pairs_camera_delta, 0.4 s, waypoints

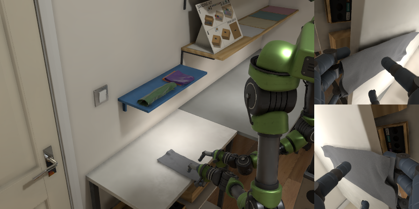R 241 315 1607, -59 43 68, 44 88 -17, 48, tips 0 -33 146, 12 33 147, -12 31 147. L 180 353 1540, -38 31 87, -63 -77 0, 46, tips 0 31 146, 12 -33 147, -12 -31 147. Camera 1093, 1 -87 -50

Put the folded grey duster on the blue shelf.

R: position x=+1 y=+0 z=-1 rotation rx=-0.4 ry=-0.1 rz=-0.1 grip=-5 thumb thumb_x=+0 thumb_y=+3 thumb_z=+0 index index_x=+0 index_y=-5 index_z=+0 middle middle_x=+0 middle_y=-4 middle_z=-1 | L: position x=+0 y=+0 z=+0 grip=-2 thumb thumb_x=+0 thumb_y=-2 thumb_z=+0 index index_x=+0 index_y=+4 index_z=+0 middle middle_x=+0 middle_y=+3 middle_z=+0
